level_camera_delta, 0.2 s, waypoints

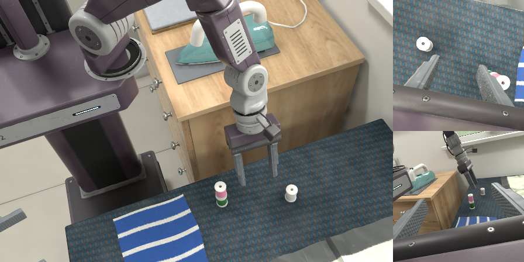R -373 679 270, 82 8 56, 57 -4 -82, 110. L 53 846 473, 8 95 -30, -96 -1 -27, 65. Camera 954, -9 81 58, 99 10 0

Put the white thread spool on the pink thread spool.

R500500500500500500500 L546513507500486499500
